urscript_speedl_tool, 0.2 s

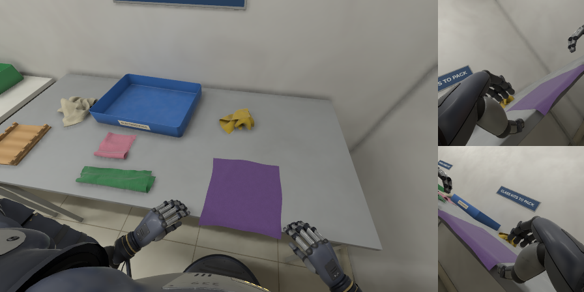R 220 599 109, -43 60 68, -30 -80 51, 50, tips 15 15 125, 21 80 125, 4 80 125, -13 80 122, -28 83 109. L -121 598 167, 67 56 49, -45 83 -35, 49, tips 15 -15 124, 21 -79 125, 4 -79 125, -12 -80 122, -28 -82 109. Base. Head 10 52. Camera 642, 0 79 61, 100 0 0

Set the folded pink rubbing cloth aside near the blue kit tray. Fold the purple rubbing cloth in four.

speedl(in_tool([0.013, -0.118, 0.013, -0.57, 0.26, -0.21]), a=5) # right
rq_move(134) # right
set_thumb([0.000, 0.007, 0.000]) # right
set_index([0.000, -0.009, 0.000]) # right
set_middle([0.000, 0.000, 0.000]) # right
set_ring([0.000, 0.000, 0.000]) # right
set_little([-0.001, -0.007, 0.000]) # right
speedl(in_tool([0.096, 0.080, 0.077, 0.49, 0.21, 0.17]), a=5) # left
rq_move(124) # left
set_thumb([0.000, 0.000, 0.000]) # left
set_index([0.000, 0.000, 0.000]) # left
set_middle([0.000, 0.000, 0.000]) # left
set_ring([0.000, 0.000, 0.000]) # left
set_little([0.000, 0.000, 0.000]) # left
set_base([0.000, 0.000, 0.00])
set_head([0.00, 0.00])
